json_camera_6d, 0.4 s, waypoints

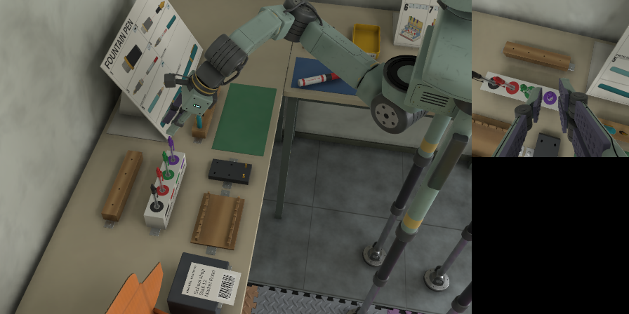R -154 -80 1207, -54 55 64, -7 -78 62, 22. Camera 1865, 0 -63 -78
{"arm": {"position": [-0.154, -0.080, 1.207], "rotation": [-0.840, -0.291, -0.457, -0.067, -0.781, 0.621], "gripper": 0.022}}

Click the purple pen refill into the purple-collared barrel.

{"arm": {"position": [-0.087, -0.114, 1.173], "rotation": [-0.841, -0.291, -0.456, -0.067, -0.781, 0.621], "gripper": 0.041}}
